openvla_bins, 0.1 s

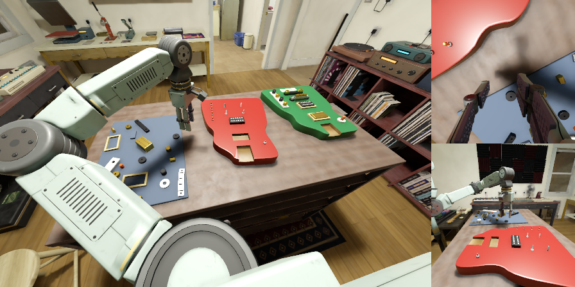R -110 -88 578, 0 67 74, -30 71 -64, 47. Base. Head -14 48. Camera 466, 0 -67 -74

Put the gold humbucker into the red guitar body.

110 134 126 127 134 134 99 128 128 128 128 128
